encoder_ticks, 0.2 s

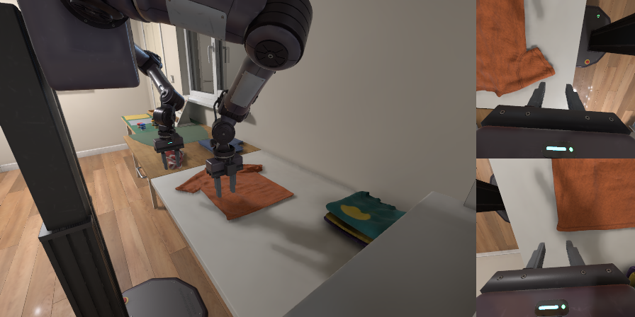R joints 71 40 -118 109 -55 -26 64, 327 -157 928, 1 0 -100, 100 0 1, 42. L joints 61 45 -116 120 -56 -40 68, 239 153 928, 1 0 -100, -100 0 -1, 40. Torso joints 944. Base. Camera 33 -702 1305, 49 78 -39, 84 -54 -1
2859,2509,711,3285,1421,1752,2773,42,2747,2555,734,3408,1405,1597,2819,40,944,0,0,2048

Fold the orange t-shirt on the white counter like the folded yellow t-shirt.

2841,2485,711,3244,1438,1757,2754,42,2734,2543,733,3370,1432,1605,2792,40,944,0,0,2048
